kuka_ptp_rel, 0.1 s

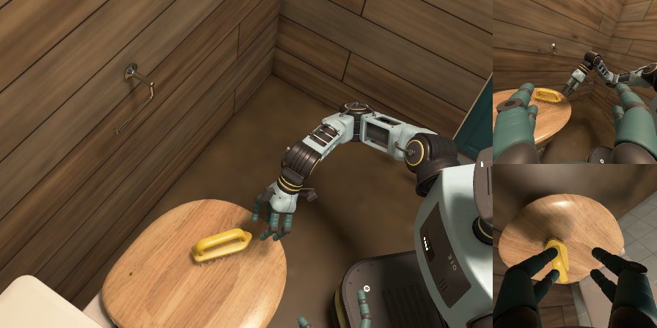R joints 22 53 -15 130 65 -90 -49, 453 -209 127, 39 30 -87, -12 95 27, 47, tips 19 -32 131, 19 32 131, -19 32 131, -19 -32 131. L joints 10 22 7 133 -80 77 -112, 386 81 293, 18 -98 -7, -96 -19 22, 112, tips 19 66 131, 19 -66 131, -19 -66 131, -19 66 131. Torso joints 299. Camera 709 449 1539, -15 -51 -85, -98 19 6

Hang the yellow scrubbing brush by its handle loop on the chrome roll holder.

R: PTP_REL {A1 0.25, A2 -0.01, A3 0.04, A4 -0.82, A5 0.18, A6 0.14, A7 -0.68}
R: GRIP(47.9)
